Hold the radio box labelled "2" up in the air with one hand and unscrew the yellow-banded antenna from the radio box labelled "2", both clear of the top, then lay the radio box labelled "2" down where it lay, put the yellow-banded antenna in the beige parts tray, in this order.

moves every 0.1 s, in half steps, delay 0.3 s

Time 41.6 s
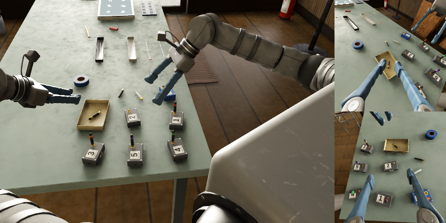C542 R489643431440578483473500596103e606609414 L430641419551561561577500436026e424594301

hold
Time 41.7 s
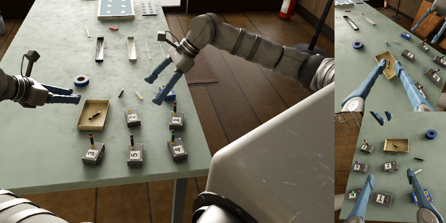C542 R489643431440578483473500596103e606609414 L430641419551561561577500436026e424594301

hold
hold
hold
hold
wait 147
done
